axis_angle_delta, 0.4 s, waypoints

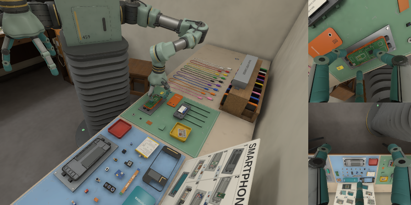R 391 -229 314, 0 0 -100, 0 100 0, 142, tips 0 -82 147, 71 41 147, -71 41 147. L 389 214 45, 0 0 -100, 50 -87 0, 72, tips 0 45 147, 38 -22 147, -38 -22 146. Base. Camera 981 -130 584, -66 38 -65, 45 89 6

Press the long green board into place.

right position: -0.1 0.0 0.0; rotation: -0.07 -0.98 -0.21 0.1
left position: -0.4 0.6 0.2; rotation: 0.78 0.42 0.47 0.1; gripper: 7.2; thumb: 0.0 -0.1 0.0; index: 0.0 0.0 0.0; middle: 0.0 0.0 0.0
base: 0.0 0.0 0.0
